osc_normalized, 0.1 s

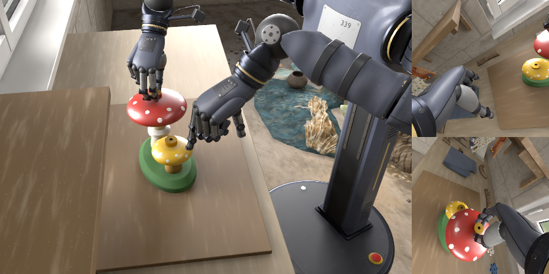R 539 -146 213, 1 1 -100, 73 69 1, 23, tips 14 28 124, 24 66 125, 6 65 125, -10 41 57, -22 41 52. L 541 140 275, 0 0 -100, -98 18 0, 62, tips 15 7 124, 15 -97 126, 6 -43 74, -10 -40 66, -22 -39 60. Base. Camera 859 674 793, -38 -67 -64, -87 50 -1

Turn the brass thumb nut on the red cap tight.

[-0.002, 0.001, -0.006, 0.009, 0.005, -0.213, 0.84, 0.000, 0.012, 0.000, 0.000, -0.006, 0.003, 0.000, 0.000, 0.000, 0.001, 0.013, -0.006, 0.000, 0.000, 0.000, 0.000, 0.000, 0.000, 0.000, 0.000, 0.000, -0.29, 0.000, 0.000, 0.000, 0.000, 0.000, 0.000, 0.000, 0.000, 0.000, 0.000, 0.000, 0.000, 0.000, 0.000, 0.000, 0.000, 0.000, 0.000]
